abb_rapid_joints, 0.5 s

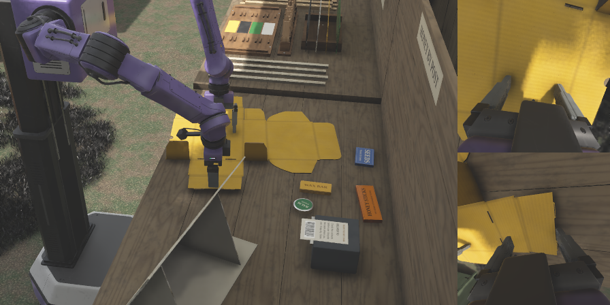R joints 106 38 35 88 -39 -49 29, 516 -235 53, -3 24 -97, 11 -96 -24, 90. L joints 111 -5 19 90 0 -20 -61, 483 46 18, 3 -26 -97, -99 -13 0, 91. Torso joints 814. Base. Camera 749 -1527 1011, -12 82 -56, 99 15 0
T_ROB_R: MoveAbsJ [106.3,37.9,35.1,88.1,-39.0,-49.1,28.9], vmax, fine, tool0;
T_ROB_R: g_MoveTo 89.8;
T_ROB_L: MoveAbsJ [110.9,-5.1,19.0,90.1,-0.5,-19.6,-61.4], vmax, fine, tool0;
T_ROB_L: g_MoveTo 90.8;
Set_torso [814.2];
Set_base [0.0,0.0,0.0];

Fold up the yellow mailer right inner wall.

T_ROB_R: MoveAbsJ [102.1,36.7,35.8,84.3,-38.5,-47.6,26.2], vmax, fine, tool0;
T_ROB_L: MoveAbsJ [108.3,-5.1,18.8,88.1,-1.0,-19.2,-62.2], vmax, fine, tool0;
T_ROB_L: g_MoveTo 91.0;
Set_torso [813.2];
